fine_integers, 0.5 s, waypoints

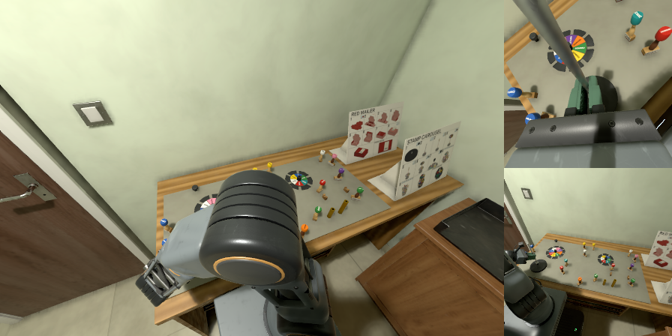R 333 186 128, 67 -51 -55, -61 -79 -2, 7. Base. Camera 18 136 674, 70 -27 -66, -37 -93 0
33309,18619,12796,23887,-8312,13052,747,0,0,0

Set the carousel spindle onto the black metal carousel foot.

33658,18874,12780,23846,-8259,13016,0,0,0,1
